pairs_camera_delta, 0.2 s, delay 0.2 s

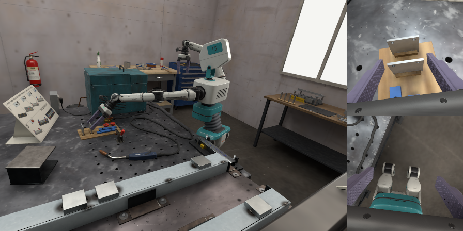R 86 -413 1860, -10 92 39, 65 -24 72, 128. L -583 68 1374, -66 74 -12, -55 -37 75, 88. Base. Camera 719, 10 -92 -39

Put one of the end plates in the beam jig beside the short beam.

R: position x=+0 y=+0 z=+0 | L: position x=+0 y=+4 z=+2 rotation rx=+0.0 ry=+0.1 rz=+0.1 grip=-34
